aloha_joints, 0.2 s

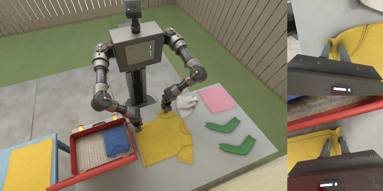R joints 82 17 -124 88 -53 -7 71, 499 -169 14, 1 0 -100, -100 0 -1, 29. L joints 82 11 -128 102 -53 -15 89, 416 120 14, 0 0 -100, 100 0 0, 29. Torso joints 804. Base. Camera 948 -234 1146, -55 16 -82, 32 95 -3
[1.437, 0.183, -2.227, 1.787, -0.928, -0.267, 1.561, 0.26, 1.431, 0.294, -2.167, 1.539, -0.924, -0.120, 1.242, 0.26, 0.804, 0.000, 0.000, 0.000]

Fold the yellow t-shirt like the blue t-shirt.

[1.432, 0.182, -2.228, 1.779, -0.924, -0.267, 1.555, 0.23, 1.426, 0.292, -2.169, 1.528, -0.923, -0.114, 1.236, 0.26, 0.803, 0.000, 0.000, 0.000]
